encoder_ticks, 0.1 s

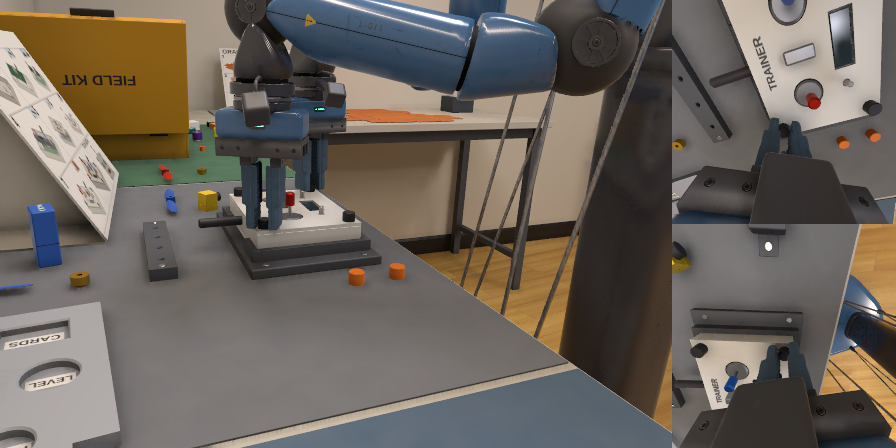R joints -18 -7 111 0 -104 89, 375 -120 61, 0 0 -100, -95 -33 0, 15. L joints -24 10 91 0 -101 -89, 465 45 59, 0 0 -100, -92 38 0, 15. Torso joints 765. Base. Camera 543 634 238, -26 -92 -30, -97 26 3
1845,1970,3312,2050,861,3059,15,1777,2167,3082,2049,896,1041,15,765,0,0,2048

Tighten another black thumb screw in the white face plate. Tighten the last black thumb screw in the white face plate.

1844,1970,3314,2050,859,3120,7,1777,2165,3084,2049,896,979,8,765,0,0,2048
